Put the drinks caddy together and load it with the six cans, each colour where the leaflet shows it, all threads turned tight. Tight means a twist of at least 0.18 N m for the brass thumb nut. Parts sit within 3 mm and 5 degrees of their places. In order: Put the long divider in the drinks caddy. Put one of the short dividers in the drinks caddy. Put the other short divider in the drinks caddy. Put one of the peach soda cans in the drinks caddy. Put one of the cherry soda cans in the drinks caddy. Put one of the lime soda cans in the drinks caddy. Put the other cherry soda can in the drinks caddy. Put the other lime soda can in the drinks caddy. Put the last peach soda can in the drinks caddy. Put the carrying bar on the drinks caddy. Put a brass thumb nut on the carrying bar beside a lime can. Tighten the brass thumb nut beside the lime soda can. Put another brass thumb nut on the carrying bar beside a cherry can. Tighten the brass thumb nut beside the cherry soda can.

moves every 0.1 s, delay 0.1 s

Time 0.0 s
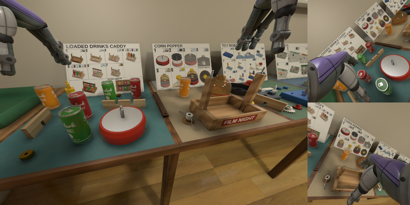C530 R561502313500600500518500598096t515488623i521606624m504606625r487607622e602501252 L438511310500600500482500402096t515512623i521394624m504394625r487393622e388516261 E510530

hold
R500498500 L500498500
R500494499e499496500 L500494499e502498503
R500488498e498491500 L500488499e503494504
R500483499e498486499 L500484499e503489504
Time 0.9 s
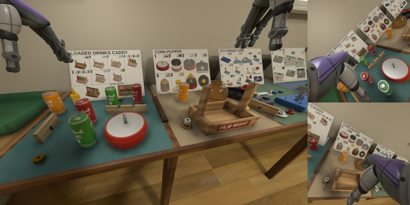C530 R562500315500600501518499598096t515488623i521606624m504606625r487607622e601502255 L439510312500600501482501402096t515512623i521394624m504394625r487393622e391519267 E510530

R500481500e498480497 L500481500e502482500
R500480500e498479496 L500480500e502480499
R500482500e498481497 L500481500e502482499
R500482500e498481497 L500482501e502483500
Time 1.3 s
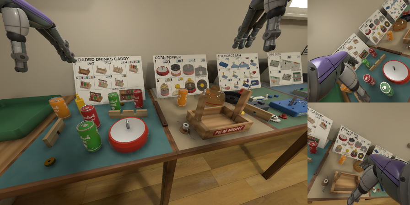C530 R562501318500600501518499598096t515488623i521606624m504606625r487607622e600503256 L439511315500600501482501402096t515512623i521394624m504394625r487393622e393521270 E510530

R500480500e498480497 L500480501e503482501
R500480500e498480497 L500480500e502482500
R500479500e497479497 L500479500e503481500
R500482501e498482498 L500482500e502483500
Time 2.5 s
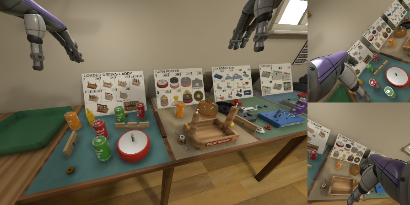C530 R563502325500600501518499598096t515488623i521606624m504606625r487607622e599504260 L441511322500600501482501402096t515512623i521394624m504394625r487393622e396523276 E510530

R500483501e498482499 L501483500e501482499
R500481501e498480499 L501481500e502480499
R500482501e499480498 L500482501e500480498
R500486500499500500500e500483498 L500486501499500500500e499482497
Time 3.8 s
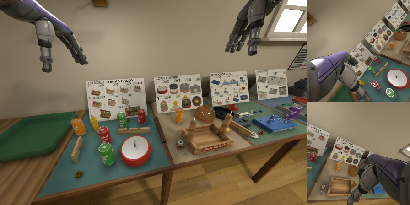C530 R564504328500600500518500598096t515488623i521606624m504606625r487607622e598504261 L441513325500600500482500402096t515512623i521394624m504394625r487393622e397523278 E510530

B512483497
B517475496
B520470496
B522468496
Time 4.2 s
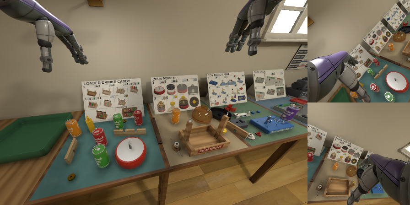C530 R564504328500600500518500598096t515488623i521606624m504606625r487607622e599504261 L441513325501600500482500402096t515512623i521394624m504394625r487393622e398523278 E510530

B523468496
B522468496
B519471496
B515478497
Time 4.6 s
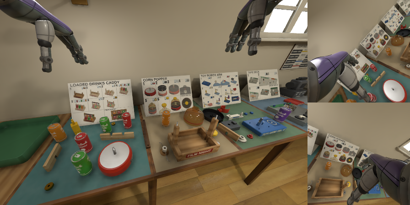C530 R564504328500600500518500598096t515488623i521606624m504606625r487607622e598504261 L441513325500600500482500402096t515512623i521394624m504394625r487393622e398523278 E510530

B511485498
B505492499
hold
hold
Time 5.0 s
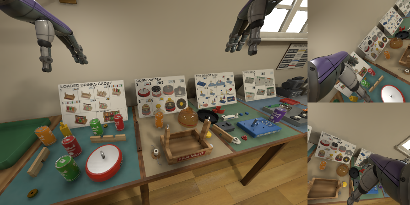C530 R564504328500600500518500598096t515488623i521606624m504606625r487607622e598504261 L441513325500600500482500402096t515512623i521394624m504394625r487393622e397523277 E510530

hold
hold
hold
hold
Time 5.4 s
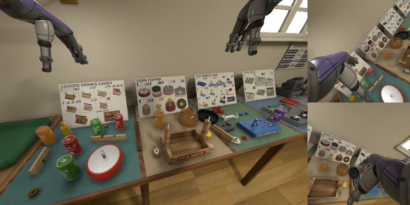C530 R564504328500600500518500598096t515488623i521606624m504606625r487607622e598504261 L441513325500600500482500402096t515512623i521394624m504394625r487393622e397523278 E510530

hold
hold
hold
L499500513500499500500t500497501i500503501m500504500r500504500e501496500
L498501527500498500500t500491501i500509501m500509500r500510500e502492500
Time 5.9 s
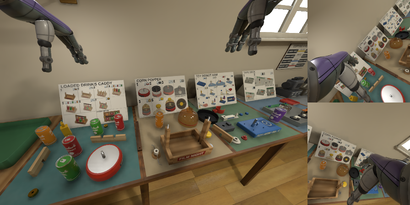C530 R564504328500600500518500598096t515488623i521606624m504606625r487607622e598504261 L441513325500600500482500402096t515512623i521394624m504394625r487393622e397523278 E510530

L497507538500497500500t500488501i500511501m500512500r500512500e505491503
L497515542500496500500t500489500i500512500m500512500r500512500
L498530535501496500500t500489500i500511500m500512500r500512500
L499544523501496500500t500488500i500511500m500512500r500512500
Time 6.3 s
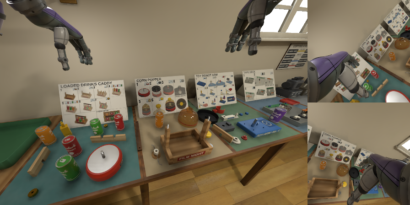C530 R564504328500600500518500598096t515488623i521606624m504606625r487607622e598504261 L440516339500600499486499401079t515500624i521407626m504406625r488406622e399521279 E510530

L498553514501495500500t500487500i500511500m500512500r500512500
L498553509501496500500t500488500i500511500m500512500r500512500
L499555507500496500500t500490500i500512500m500512500r500512500
L500555506500496500500t500491500i500505500m500505500r500505500
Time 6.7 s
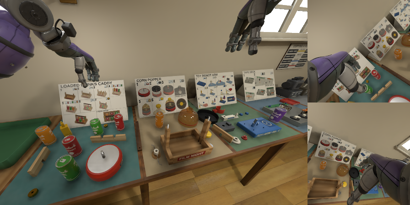C530 R564504328500600500518500598096t515488623i521606624m504606625r487607622e598504261 L440536347500600500492500400049t515485624i521421626m504421625r488421622e396530277 E510530

L500553505500496500500t500498500i500505500m500504500r500504500
L500555504500496500500t500497500m500502500
L500554503500496500500t500498499i500504499
L500554502500496500500t501488498i500508499m500504499
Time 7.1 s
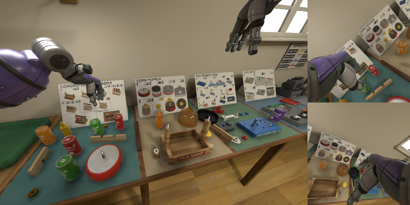C530 R564504328500600500518500598096t515488623i521606624m504606625r487607622e598504261 L440560349500600500498500400035t515479625i521429626m504429625r488429622e392538273 E510530

L500554501500496500500t500498500i500501500m500501500e496511493
L499554501501496500500t500502500i500498500
L500553501501496500500t499505501
L500551500500496500500i500498500m500499500
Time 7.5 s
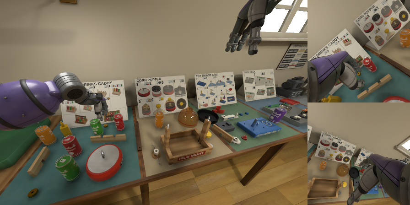C530 R564504328500600500518500598096t515488623i521606624m504606625r487607622e598504261 L440579350500600500504500400026t516473624i521433625m504431625r488429622e390544270 E510530

L500538500500497500500
L500527500500498500500
L500515500
hold
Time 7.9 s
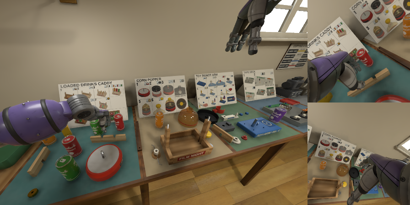C530 R564504328500600500518500598096t515488623i521606624m504606625r487607622e598504261 L440600350500600500509500400032t515477624i521430625m504430625r488429622e391549269 E510530

hold
hold
L500511500
L499522500501499499500
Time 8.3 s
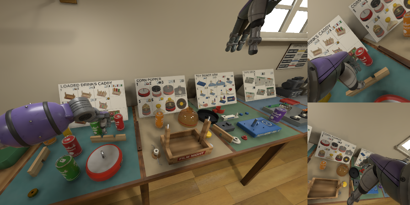C530 R564504328500600500518500598096t515488623i521606624m504606625r487607622e598504261 L440601350500600500509500400032t515477624i521430625m504430625r488429622e391549269 E510530

L499528500
L500527500500500500500
L501523500
L500516500e502501502
